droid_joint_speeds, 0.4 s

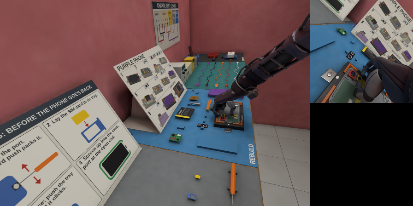R joints 79 130 -140 59 9 35 88, -64 -675 822, 0 0 -100, 75 -67 0, 9, tips 14 22 90, 16 51 91, 6 38 54, -9 35 48, -18 35 44. Torso joints 637. Base. Camera 309 -186 1201, -19 -87 -45, -95 27 -12

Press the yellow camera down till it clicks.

[-0.06, 0.01, 0.04, 0.03, 0.01, 0.01, 0.01, 0.90, 0.000, 0.007, 0.000, -0.002, 0.005, 0.000, -0.001, -0.001, 0.016, 0.000, -0.002, 0.013, 0.000, -0.005, 0.008, 0.000, 0.000, 0.000, 0.000]
